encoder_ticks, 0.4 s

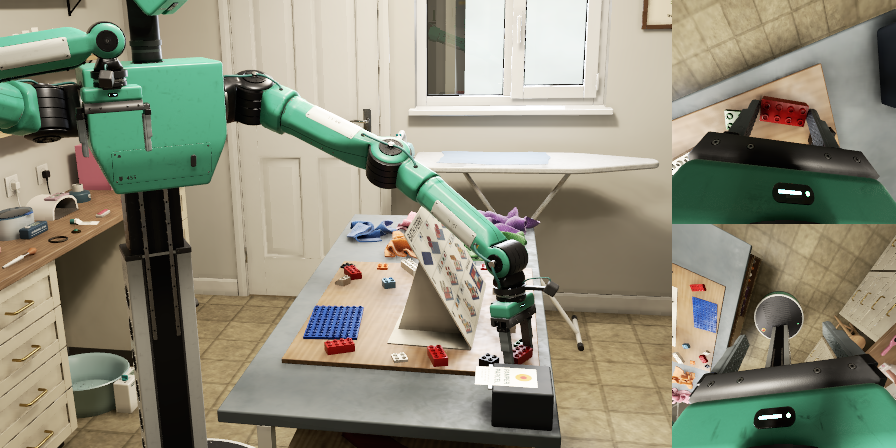R joints 111 41 -83 126 -65 97 -92, 404 -130 1348, 0 0 -100, 0 -100 0, 110. L joints 64 39 -99 23 -75 52 6, 702 628 870, 16 7 -98, 42 -91 0, 71. Torso joints 829. Base. Camera 1979 -308 1604, -89 36 -27, 39 92 -3
3308,2512,1105,3480,1307,3153,996,110,2779,2494,926,2306,1194,2640,2122,71,829,0,0,2048

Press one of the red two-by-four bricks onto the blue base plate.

3308,2512,1105,3479,1307,3153,996,110,2780,2495,926,2309,1194,2641,2123,53,829,0,0,2048
